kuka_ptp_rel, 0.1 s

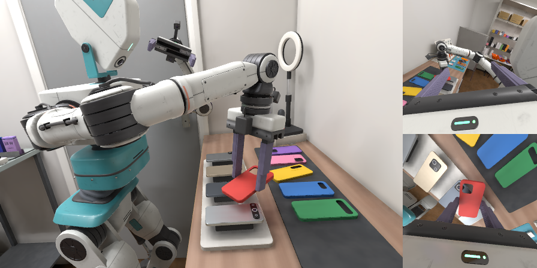R joints 100 30 -89 71 -80 105 -4, 526 -202 91, -13 -4 -99, 73 -68 -7, 64. L joints 70 21 -3 133 -85 88 49, 307 25 406, 23 -96 -18, -86 -29 43, 128. Torso joints 311. Camera 521 -683 368, -19 93 -30, 98 17 -10

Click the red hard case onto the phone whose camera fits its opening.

R: PTP_REL {A1 0.49, A2 -0.35, A3 -1.01, A4 1.41, A5 1.94, A6 0.09, A7 9.78}
R: GRIP(53.5)
L: PTP_REL {A1 -0.13, A2 0.04, A3 0.11, A4 0.13, A5 0.05, A6 0.00, A7 0.00}
